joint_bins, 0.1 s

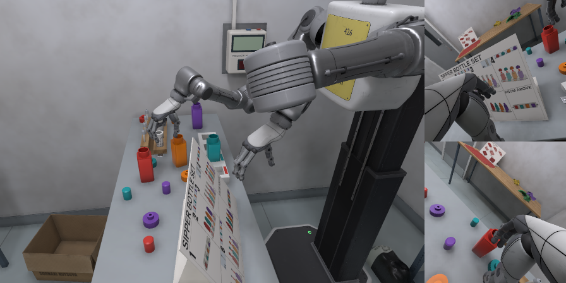R joints 30 16 -27 101 15 -85 25, 672 -128 181, -2 -1 -100, 97 24 -2, 56, tips 13 15 134, 26 87 136, 7 87 135, -11 44 71. L joints 83 42 -100 138 -137 98 -42, 403 140 207, 0 0 -100, -94 -34 0, 104, tips 9 10 133, 25 -112 135, 6 -113 135, -11 -113 131. Torso joints 861. Base. Camera 623 790 696, -12 -85 -51, -99 14 1

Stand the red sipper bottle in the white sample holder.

139 127 128 109 136 139 119 138 128 128 128 128 128 128 128 128 128 128 128 128 128 128 128 128 128 128 128 255 128 128 128 128 128 128 128 128 128 128 128 128 128 128 128 128
